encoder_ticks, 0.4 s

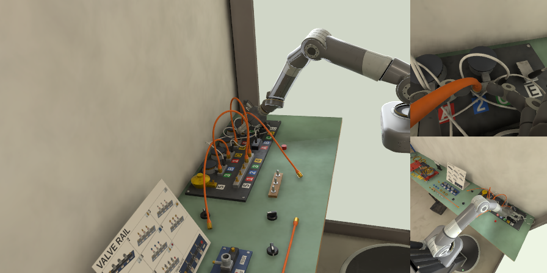R joints 12 64 -15 85 -30 -21 138, 807 -298 54, 68 -22 -70, -30 -95 1, 26, tips 0 -26 158, 30 124 157, 0 24 160, -30 130 152. Torso joints 879. Base. Camera 272 1548 1019, 33 -82 -46, -94 -32 -12
2187,2775,1873,3014,1705,1812,3614,26,0,-26,158,30,124,157,0,24,160,-30,130,152,879,0,0,2048

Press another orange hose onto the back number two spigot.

2190,2777,1874,3015,1709,1802,3615,16,0,-21,158,30,125,157,0,19,160,-30,125,156,879,0,0,2048
